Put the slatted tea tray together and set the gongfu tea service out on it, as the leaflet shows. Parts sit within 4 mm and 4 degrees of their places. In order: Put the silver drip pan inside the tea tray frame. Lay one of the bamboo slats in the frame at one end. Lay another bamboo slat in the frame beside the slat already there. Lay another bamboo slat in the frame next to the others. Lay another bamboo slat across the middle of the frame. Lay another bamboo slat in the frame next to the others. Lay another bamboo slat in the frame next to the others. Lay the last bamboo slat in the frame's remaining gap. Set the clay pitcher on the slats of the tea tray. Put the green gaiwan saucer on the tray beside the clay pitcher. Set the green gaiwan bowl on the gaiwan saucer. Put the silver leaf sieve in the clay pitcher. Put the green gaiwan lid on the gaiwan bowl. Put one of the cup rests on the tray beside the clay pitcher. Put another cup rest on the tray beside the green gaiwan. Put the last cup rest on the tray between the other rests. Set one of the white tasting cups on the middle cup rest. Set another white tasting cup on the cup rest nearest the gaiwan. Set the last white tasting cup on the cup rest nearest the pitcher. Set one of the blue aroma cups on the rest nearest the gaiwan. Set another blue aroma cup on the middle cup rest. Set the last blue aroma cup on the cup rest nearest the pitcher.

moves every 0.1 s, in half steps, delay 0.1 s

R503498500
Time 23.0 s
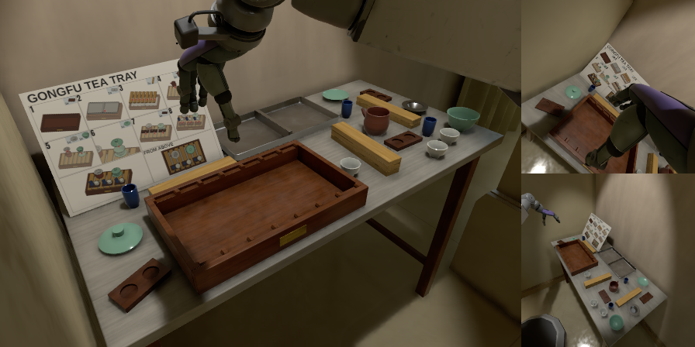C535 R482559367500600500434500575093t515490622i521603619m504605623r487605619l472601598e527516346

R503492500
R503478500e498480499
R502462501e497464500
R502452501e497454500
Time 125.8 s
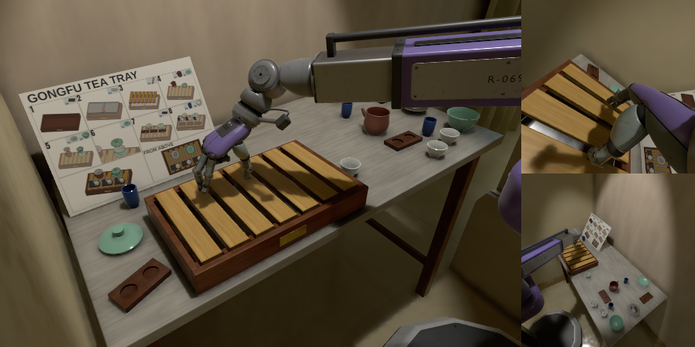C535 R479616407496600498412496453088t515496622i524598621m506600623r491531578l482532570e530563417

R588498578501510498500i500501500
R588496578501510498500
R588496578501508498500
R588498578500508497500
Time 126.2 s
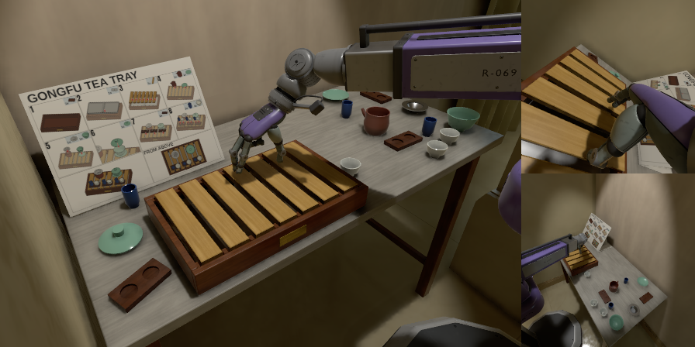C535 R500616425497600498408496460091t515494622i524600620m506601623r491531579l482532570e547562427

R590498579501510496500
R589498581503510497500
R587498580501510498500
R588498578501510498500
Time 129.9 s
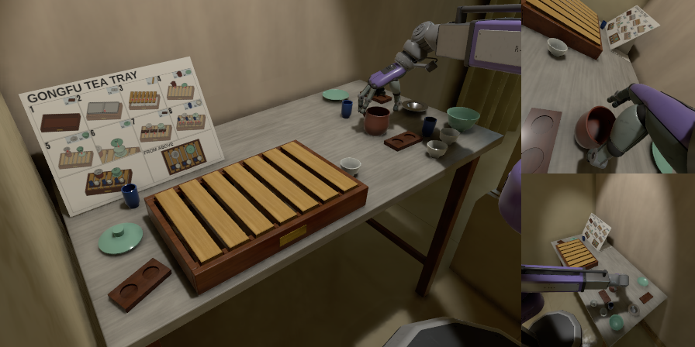C535 R588625505500600500400500493091t515494622i524600620m506601623r491531579l482532570e620569487

R501512498
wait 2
Ri500498501
Rt500504500i500495502m500496500
Rt500508500i500492502m500493500
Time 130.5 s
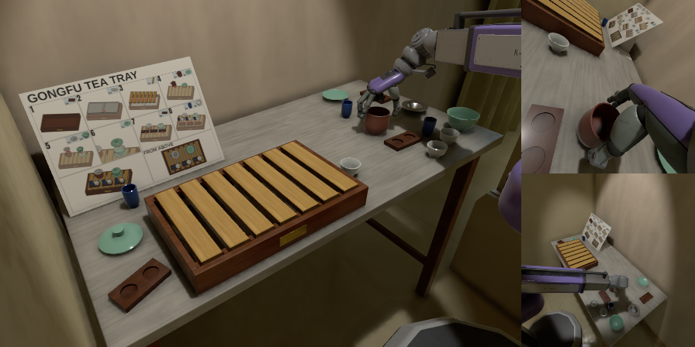C535 R588628505500600500400500493091t515494622i524600620m506601623r491531579l482532570e620572487

Rt500510500i500491502m500490500
Rt500511500i500490502m500490500
Rt500510500m500489500
Rt500499500i500501500m500501500r500500499
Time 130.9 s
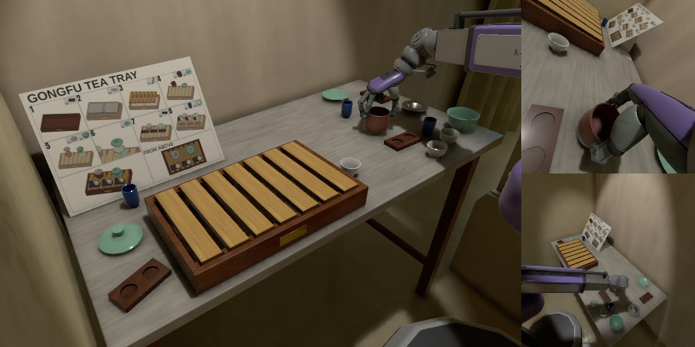C535 R588628505500600500400500493071t515504622i524590623m506591623r491531579l482532570e620572487

Rt500507500i499498500m500500499r500499497l501500498
Rt501515499i499493500m500497499r500499496l501499496
Rt501519499i499491501m500493499r500499496l502499496
Rt501518498i499488501m500489499r500499496l501499496
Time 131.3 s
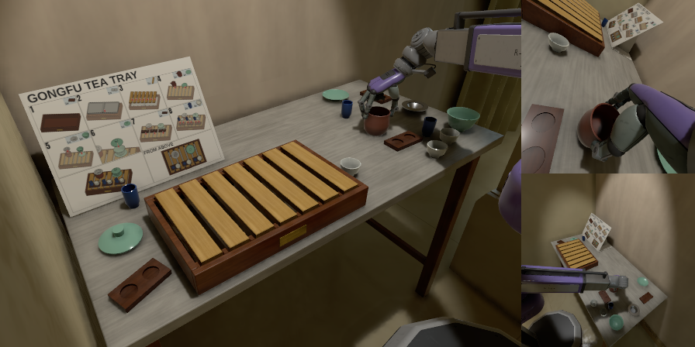C535 R588628505500600500400500493066t515508622i524589623m506588623r491531577l482532568e620572487

Rt501521497i499484500m500488499r500499496l501499496
R500498500m500489499r500499496l501499496
R500482500t501523497i499487500m500491499r500499496l501500496
R501462498t502524497r500499496l501500497
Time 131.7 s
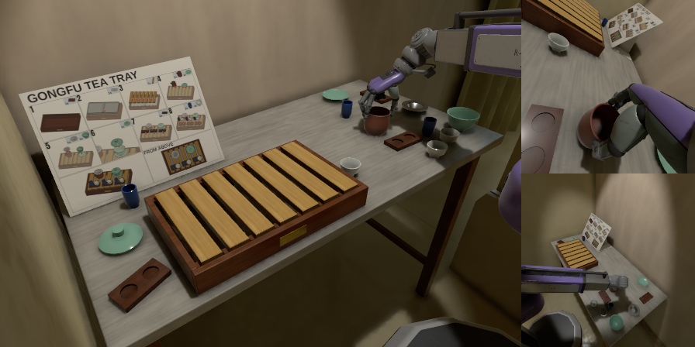C535 R588628505500600500400500493063t515507622i524585623m506585623r492529572l483530563e620572487

R498436496r500499496l500500497
R494416492500498500500t502523497r500499496
R476410479500492500500r500500496l500501498
R456420465500486500500
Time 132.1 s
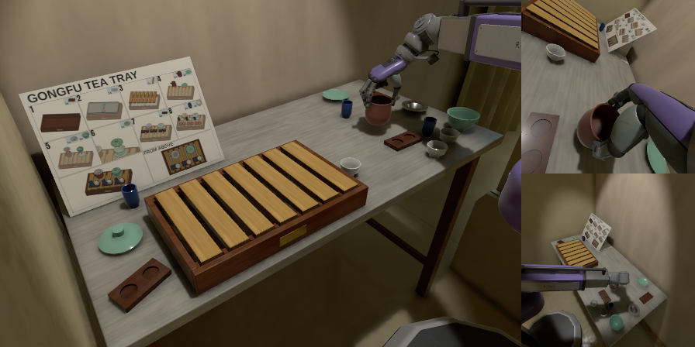C535 R588616505500600500400500493063t515507622i524585623m506585623r492528568l483530559e620562486

R435444447500478500500
R420470434500474500500r500500497
R411488429499472502500
R408496426499470502500
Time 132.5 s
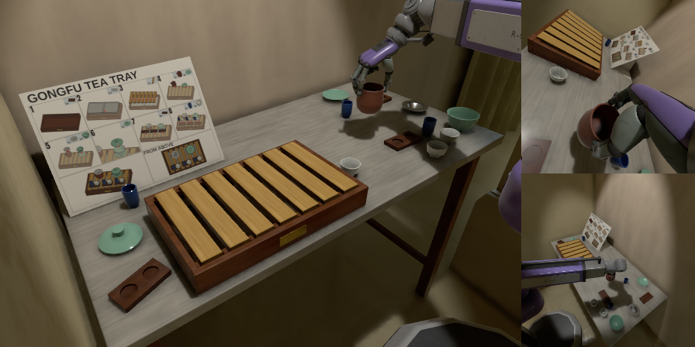C535 R575604495501600501402501479063t515507622i524585623m506585623r492528566l483531557e609552480

R409498428499470502500
R411500426499470502500
R409500425499470502500
R409500425499470502500
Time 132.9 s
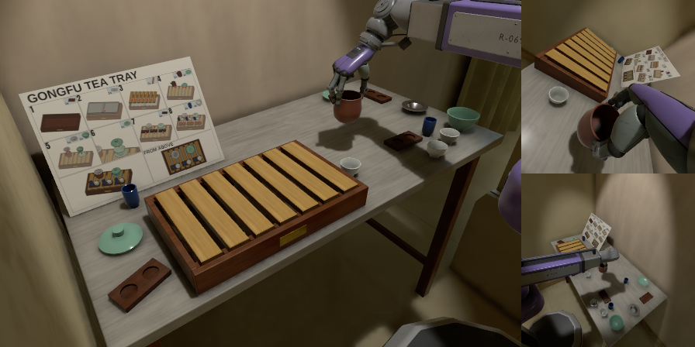C535 R556604480500600500409501459063t515507622i524585623m506585623r492528565l483531557e591551472

R408500426499470502500
R408500426499470502500
R408500426499470502500
R408498426499470502500
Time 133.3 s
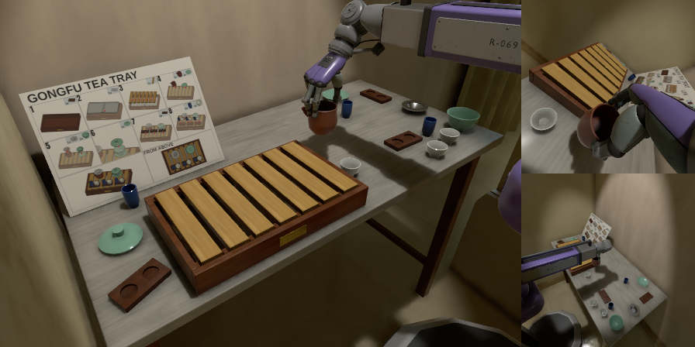C535 R537604464501600500420501440063t515507622i524585623m506585623r492528565l483531557e572552464

R408498426499470502500
R408498426499470502500
R408500426499470502500
R409500428499470502500
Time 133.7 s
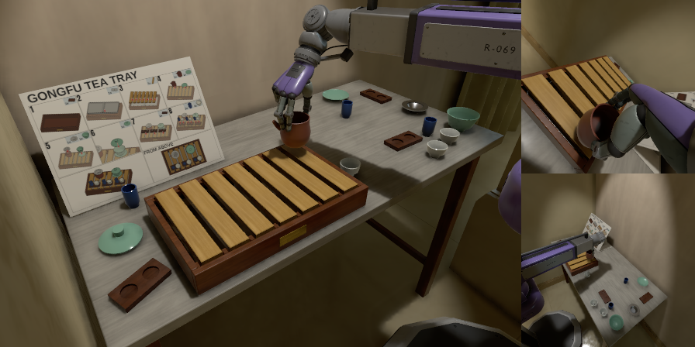C535 R518604449501600500435501424063t515507622i524585623m506585623r492528565l483531557e551552455

R409500428499470502500
R408498426499470502500
R408498426499470502500
R411498426499470502500
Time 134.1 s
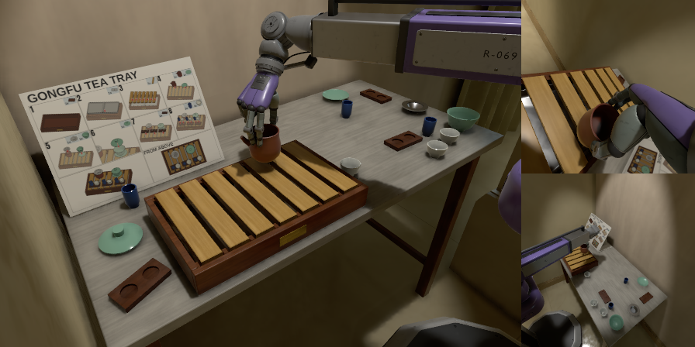C535 R498604434501600500453501412063t515507622i524585623m506585623r492528565l483531557e529552446

R412498427499470502500
R414498432497472503500
R421498438497476503500
R436502448499480502500
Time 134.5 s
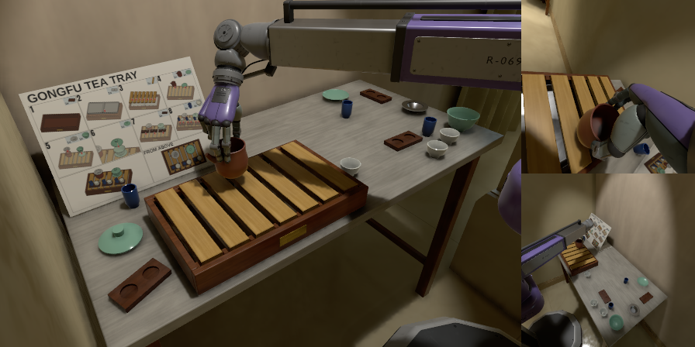C535 R480604419501600500473500404063t515507622i524585623m506585623r492528565l483531557e506552436

R460510466500486500500
R485516484
R498512496499498502500
hold
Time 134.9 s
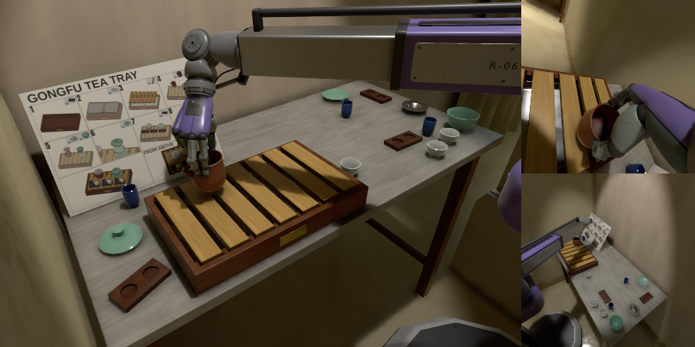C535 R470607411501600500483500401063t515507622i524585623m506585623r492528565l483531557e494555430

hold
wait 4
R504494501
hold
hold
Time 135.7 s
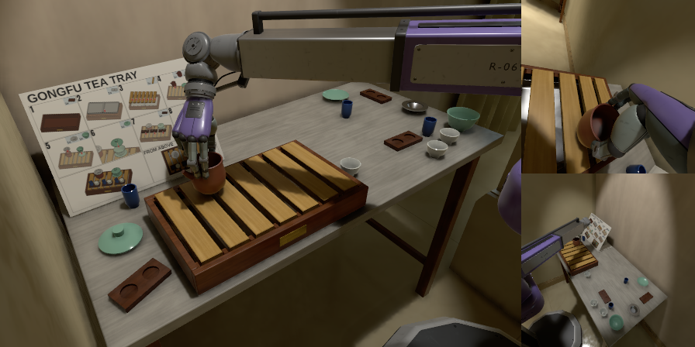C535 R470607411501600499483499401063t515507622i524585623m506585623r492528565l483531557e494555430

hold
R503502500502502501500
R504508501503502503500
R503510500502502504500
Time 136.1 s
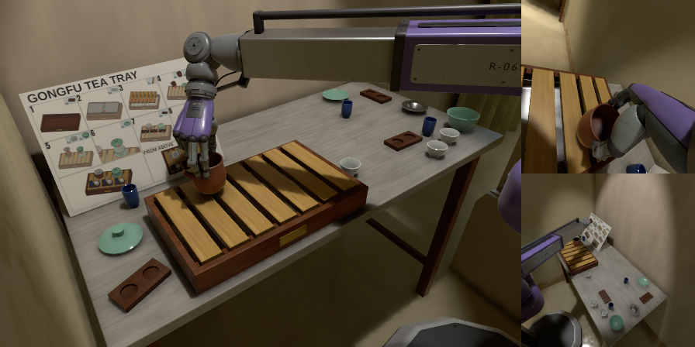C535 R470608411500600500482500402063t515507622i524585623m506585623r492528565l483531557e494555430

R503510500
R503508500
R503508500
hold
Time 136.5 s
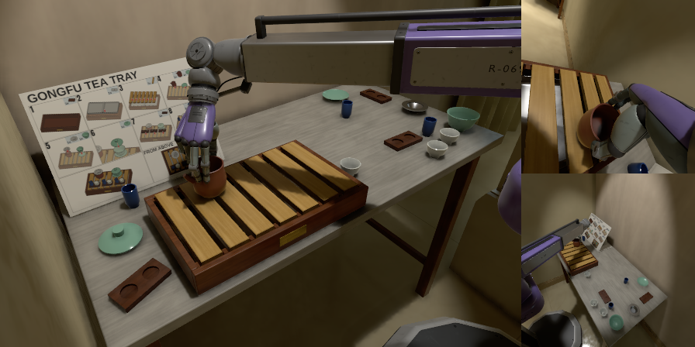C535 R470610411499600500482500402063t515507622i524585623m506585623r492528565l483531557e496557430

hold
Rt498498500i500504500m500507500
Rt497490501i500509499m501509500
Rt497492500i501509498m501509500
Rt498492499i501504499m501509499
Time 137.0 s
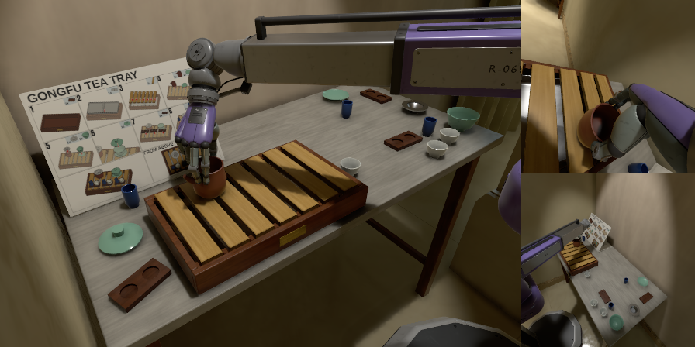C535 R470611411499600501482500402071t514504623i524590623m506590623r492528565l483531557e496558430

Rt498493498i500506498m499509499r500501498
Rt499492499i498509498m498509499
R503498500t499492498i498509497m498509498
Rt499492498i498509497m498508498
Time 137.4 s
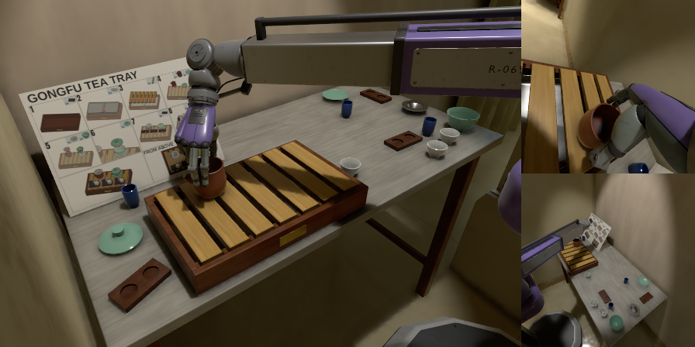C535 R470611411499600500482500402091t511494622i524599620m506601622r492529564l483531557e496558430

Rt499493498i499506498m499506499
Ri500505498
Ri500504498m500503500
Ri500504498m500503500
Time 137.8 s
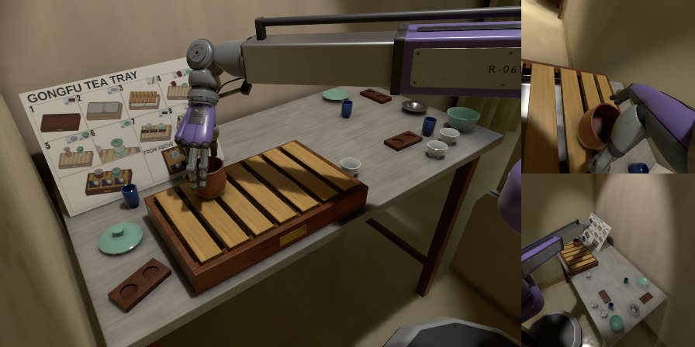C535 R470611411499600500482500402093t510485619i522609617m504610620r492529564l483531557e496558430

R503494500i500504498
R503474500i500504498m500503500
R503450503i500504498m500503500
R509436511500504500500m500503500
R518438526500510500500m500503500
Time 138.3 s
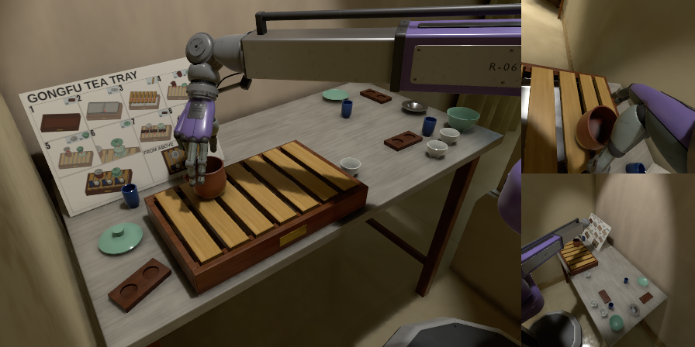C535 R470606411499600501482500402093t510485619i522614614m504614620r492529564l483531557e496554430

R535460554500520500500
R552484581500530500500
R563502596500536500500
R563506596500536500500
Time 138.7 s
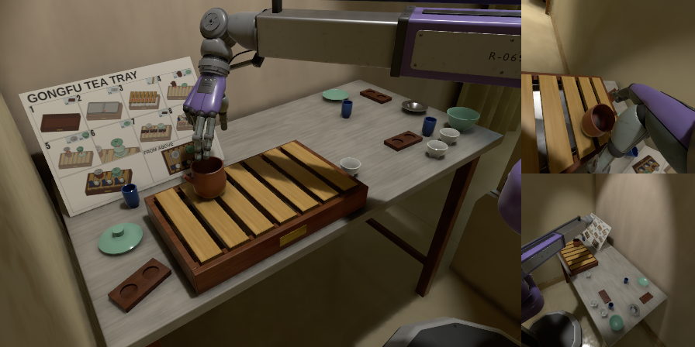C535 R476598422499600501469500405093t510484619i522616614m504617620r492529564l483531557e505547438

R563508596500536500500
R562508597500536500500
R562508597501536498500
R562508597501536498500
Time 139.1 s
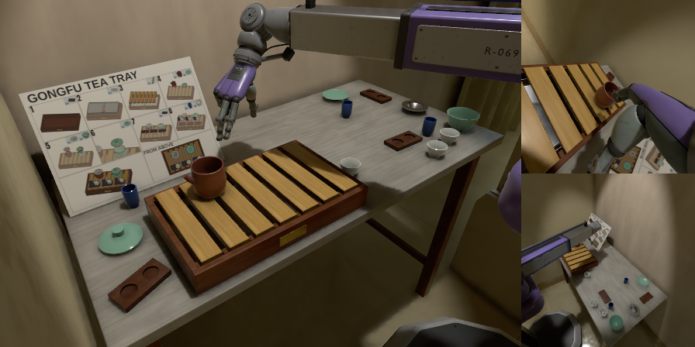C535 R489600442499600500445499416093t510484619i522616614m504617620r492529564l483531557e523549453

R563508596502536501500
R563508596502538501500
R561506594501536498500
R562506597501536498500
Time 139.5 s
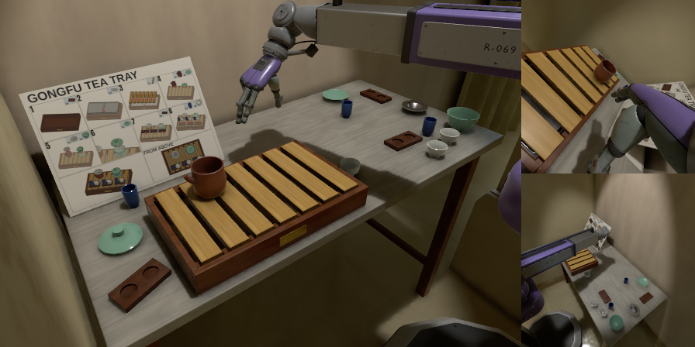C535 R501602462499600500425499434093t510484619i522616614m504617620r492529564l483531557e539551466

R562508597500536500500
R561508594500536500500
R563508596501536498500
R561508594503536500500
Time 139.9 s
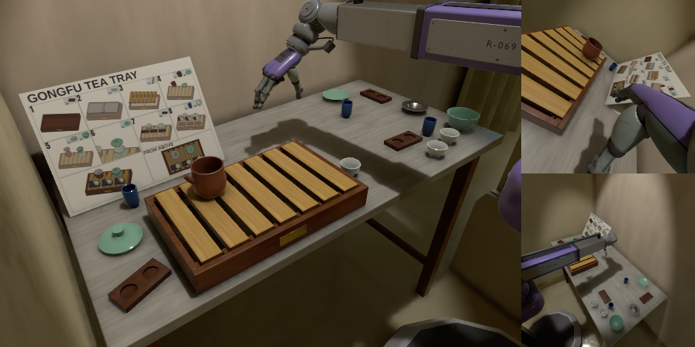C535 R514604482499600500410499455093t510484619i522616614m504617620r492529564l483531557e553552478

R560508596503536500500
R560508596501536498500
R560508596500536500500
R561506594502536501500
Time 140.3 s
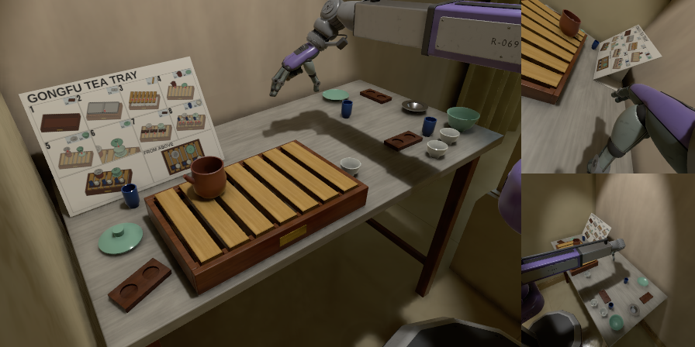C535 R526606502500600500402500480093t510484619i522616614m504617620r492529564l483531557e566554490

R560506593503536500500
R558508595501536498500
R560508596501538498500
R562508597500538500500
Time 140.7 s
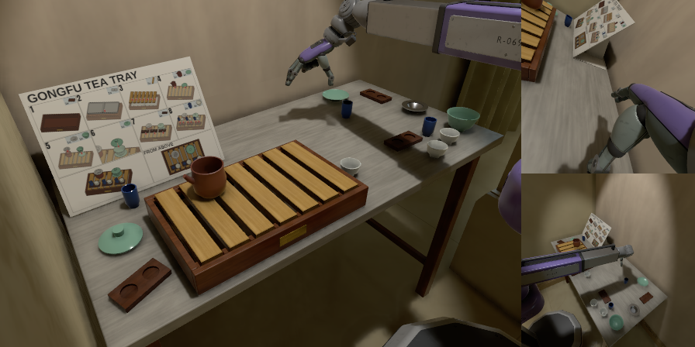C535 R538608522500600500400500506093t510484619i522616614m504617620r492529564l483531557e578556501

R560506596500536500500
R560508596501536498500
R558508595503536500500
R558508595503538500500
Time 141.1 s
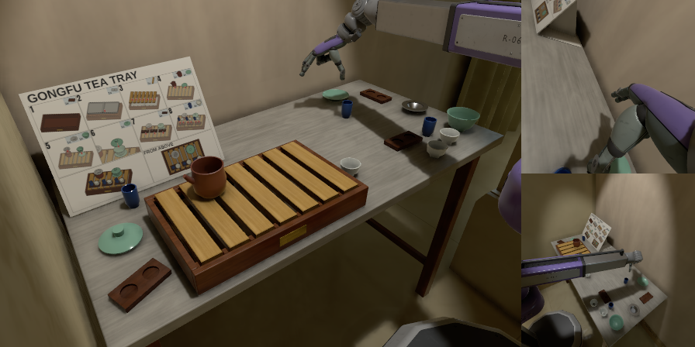C535 R551610542500600499405500532093t510484619i522616614m504617620r492529564l483531557e587558514

R558510595501536498500
R558516592501534498500
R550536580503530500500
R540558564503526500500
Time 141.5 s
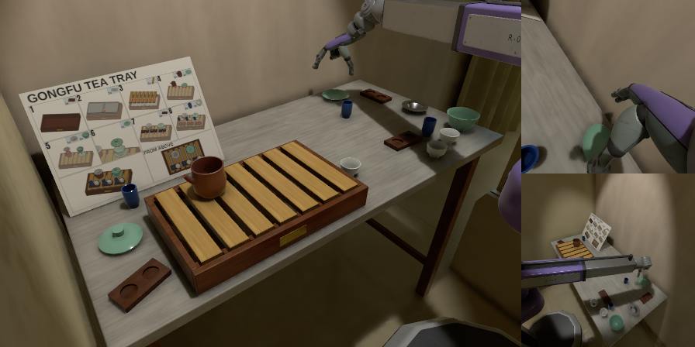C535 R563613562500600499417500555093t510484619i522616614m504617620r492529564l483531557e596560526

R523568538501516498500
R511570518501508498500
R502552504
R500536500
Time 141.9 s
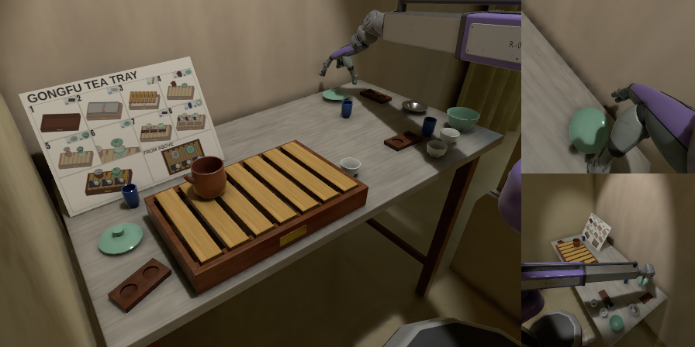C535 R569626572500600499424500566093t510484619i522616614m504617620r492529564l483531557e599571532

R498514499
R500504497
hold
hold
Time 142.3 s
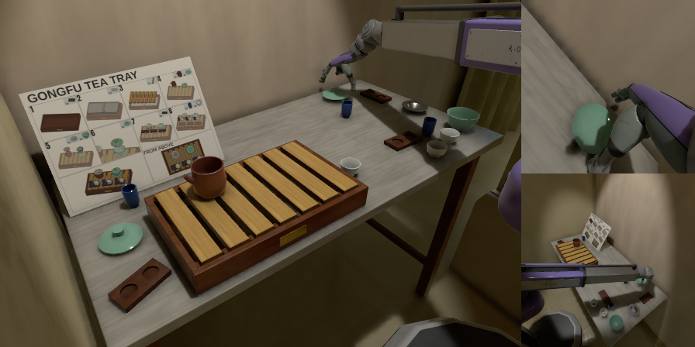C535 R569631572500600500425500566093t510484619i522616614m504617620r492529564l483531557e599576532

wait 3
R500498497
hold
R500498497
hold
hold
R498508499
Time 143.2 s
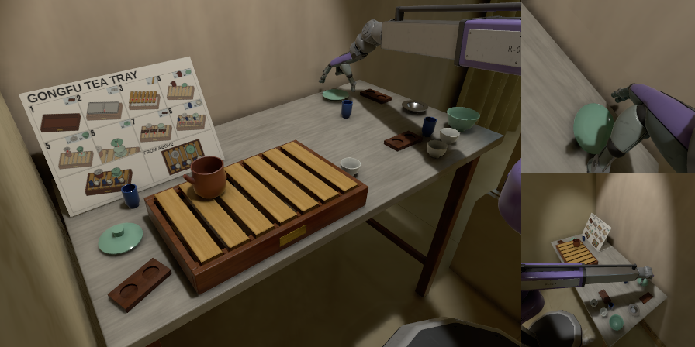C535 R569631572500600500425500566093t510484619i522616614m504617620r492529564l483531557e598576532

R497518500
R498528499
R501532498
R501528498
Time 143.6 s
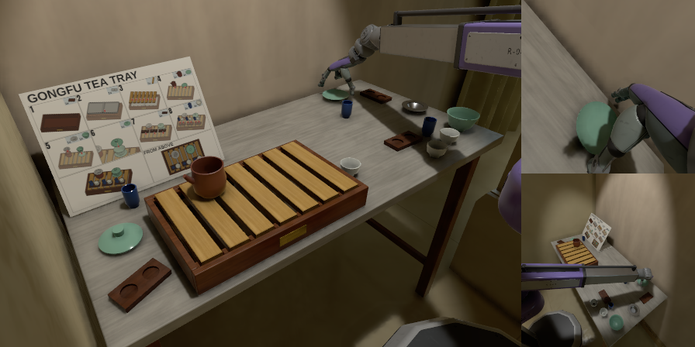C535 R568636572500600500425500566093t510484619i522616614m504617620r492529564l483531557e598579532

R500520500
R501508498
hold
hold
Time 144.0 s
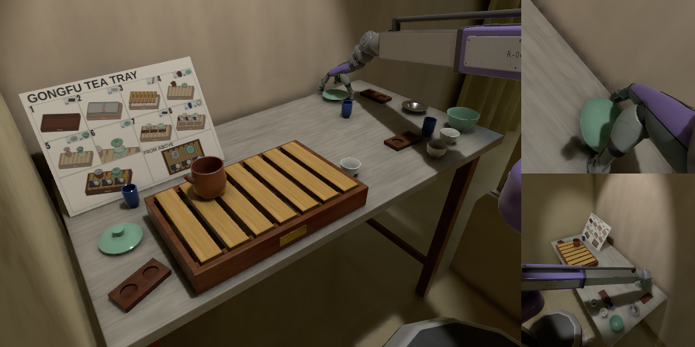C535 R568640572500600500425500566093t510484619i522616614m504617620r492529564l483531557e598584533

hold
Rt505509502i501486506m502486502r499502514l499501514
Rt505513503i501484507m502483503
Rt504511502
Rt502506501
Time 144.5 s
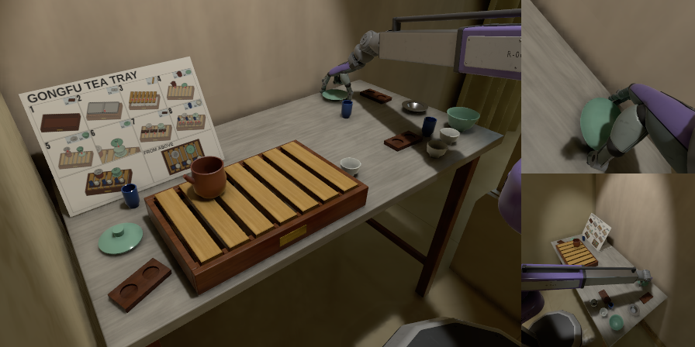C535 R568640572500600500425500566093t514494622i523603619m506604623r492531577l482532568e598583532

Ri500499500m500498500
Rt500510501i500497501m500495501r500499497l501500499
Rt499516501i500494502m500492501r500499496l501499496
Rt499517501i500493502m500491501r500499496l502499496
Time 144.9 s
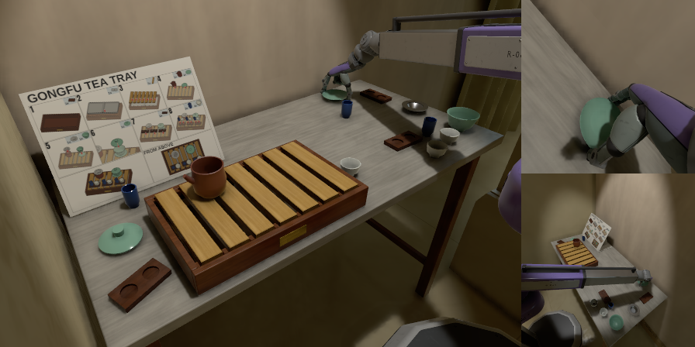C535 R568640572500600500425500566092t515495622i523602619m506603623r491531578l482532569e598583532

Rt499517501i500492502m500490501r500499496l502499496
Rt500516501r500499496l501500496
Rr500499496l501499496
Rr500499496l501499496
Rr500499496l501500496
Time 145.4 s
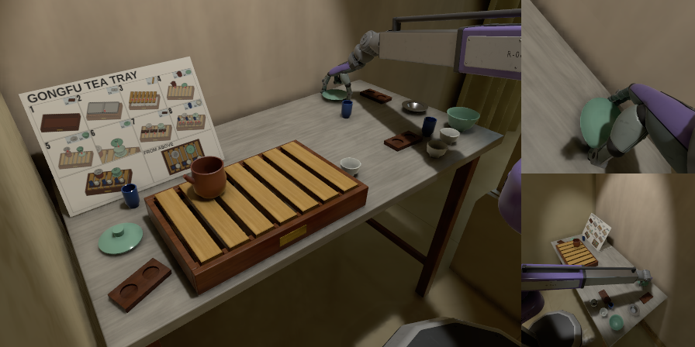C535 R568640572500600500425500566091t514496622i524602620m506603623r492529572l484530562e598583532

R500496500
R501482498r500499496
R501462498r500499496l500500498
R500434494
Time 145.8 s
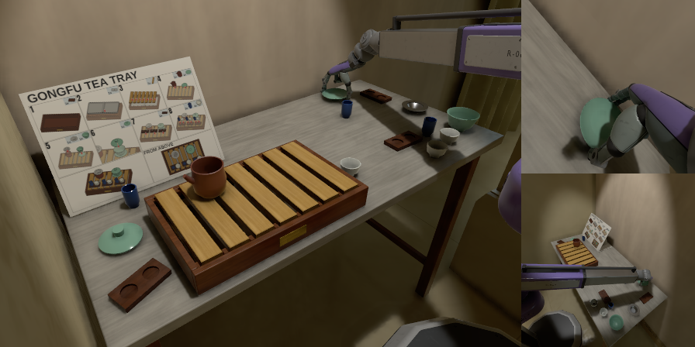C535 R568638572500600500425500566091t514496622i524602620m506603623r492528568l484531558e598583533

R496416489
R488408471499496502500r500501497l500501500
R479420451499494502500
R469444426499492502500
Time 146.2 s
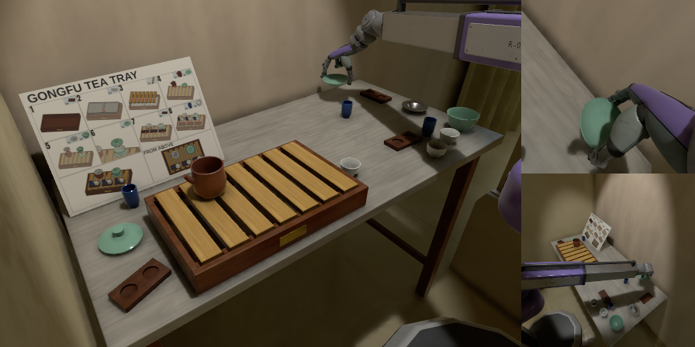C535 R566621568499600500424500564091t514496622i524602620m506603623r492528566l484531556e597569530

R459466407499490502500
R455486396499488502500
R453494394499488502500
R453498392499488502500
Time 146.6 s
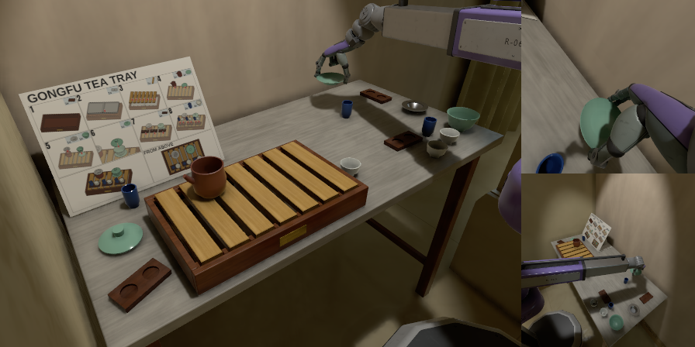C535 R558615549499600500419499559091t514496622i524602620m506603623r492528565l483531556e592562514

R453498392499488502500
R455500393496488502500
R453500394496488502500
R452498393497488503500
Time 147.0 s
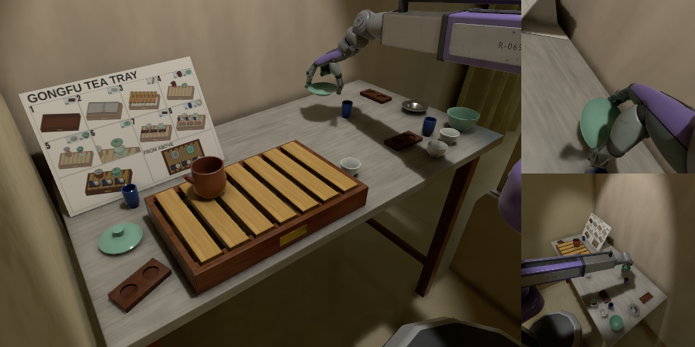C535 R548616527498600498415499552091t514496622i524602620m506603623r492528565l483531556e586562496

R452498393499488502500
R453498394499488502500
R453498394497488503500
R453498394497488503500
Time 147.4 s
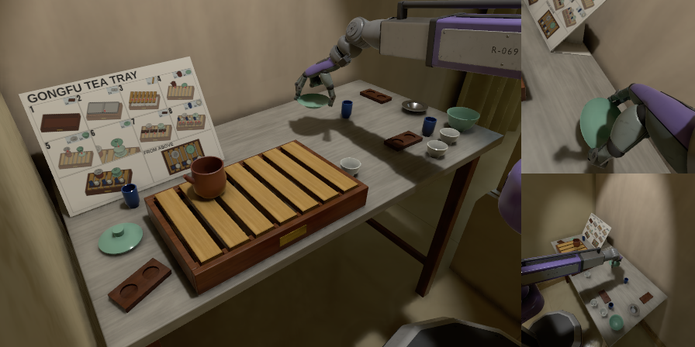C535 R538616505497600498411499545091t514496622i524602620m506603623r492528565l483531556e579562477

R455498393496486502500
R455498393497488500500
R453498394499488502500
R453498394497488503500
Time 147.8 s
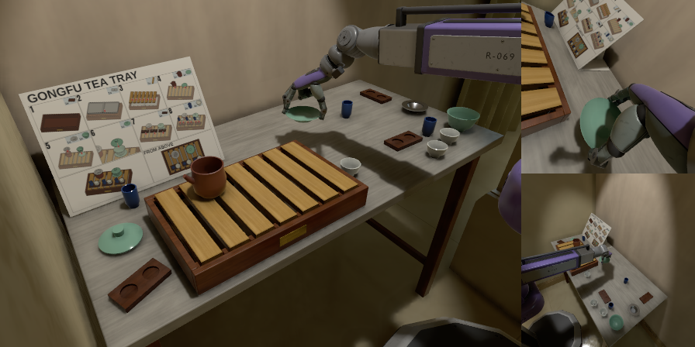C535 R528616482497600497407499537091t514496622i524602620m506603623r492528565l483531556e573562460

R455500396497488503500
R453500394497488503500
R453498394497488503500
R455496396496488502500
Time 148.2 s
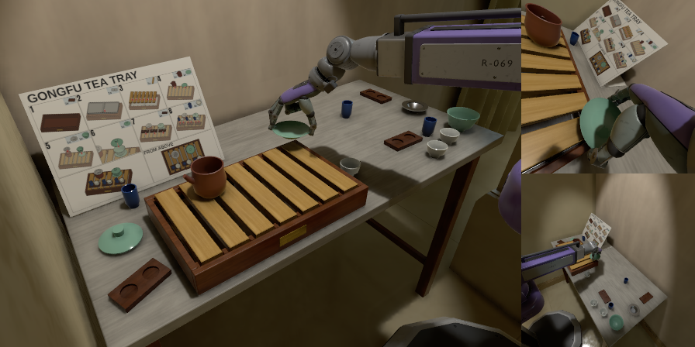C535 R518616460496600496404497529091t514496622i524602620m506603623r492528565l483531556e566562443

R457498400496488502500
R460500411499490502500
R467502425499492502500
R481510455499494502500
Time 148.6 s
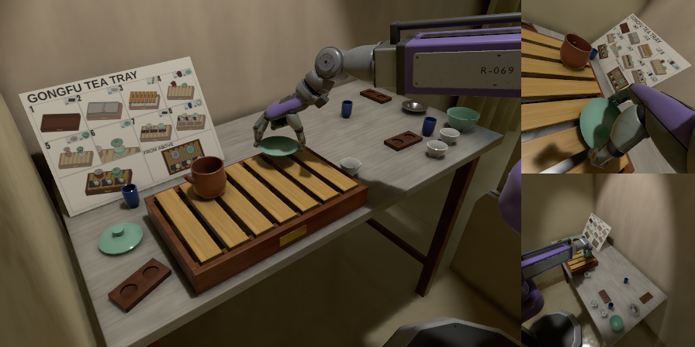C535 R509616441496600495402497521091t514496622i524602620m506603623r492528565l483531556e560562428

R491516479
R498512496
hold
hold
